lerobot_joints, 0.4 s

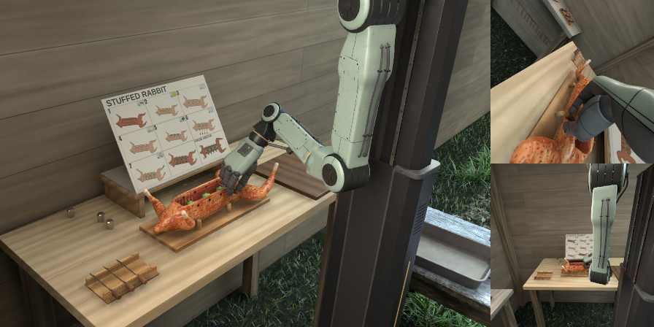R joints 104 -5 106 41 -98 -108, 125 -365 91, 3 -28 -96, 100 10 0, 8, tips 19 37 148, 21 76 150, 8 52 85, -14 49 78. Torso joints 831. Base. Camera 1033 629 839, -62 -65 -44, -74 67 4
{"j1.pos": 104.0, "j2.pos": -5.2, "j3.pos": 106.5, "j4.pos": 40.6, "j5.pos": -98.2, "j6.pos": -107.8, "grip.pos": 7, "thumb_x.pos": 19.5, "thumb_y.pos": 36.5, "thumb_z.pos": 148.3, "index_x.pos": 21.1, "index_y.pos": 75.8, "index_z.pos": 149.7, "middle_x.pos": 8.1, "middle_y.pos": 52.1, "middle_z.pos": 85.1, "ring_x.pos": -13.6, "ring_y.pos": 48.7, "ring_z.pos": 78.3, "t1.pos": 831.2, "forward.pos": 0.0, "left.pos": 0.0, "turn_left.pos": 0.0}

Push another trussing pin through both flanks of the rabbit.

{"j1.pos": 103.1, "j2.pos": -5.8, "j3.pos": 111.1, "j4.pos": 41.0, "j5.pos": -100.9, "j6.pos": -104.7, "grip.pos": 8, "thumb_x.pos": 19.2, "thumb_y.pos": 36.2, "thumb_z.pos": 148.3, "index_x.pos": 21.1, "index_y.pos": 76.8, "index_z.pos": 149.7, "middle_x.pos": 8.1, "middle_y.pos": 52.1, "middle_z.pos": 89.0, "ring_x.pos": -13.6, "ring_y.pos": 48.3, "ring_z.pos": 79.7, "t1.pos": 831.2, "forward.pos": 0.2, "left.pos": 0.0, "turn_left.pos": 0.0}
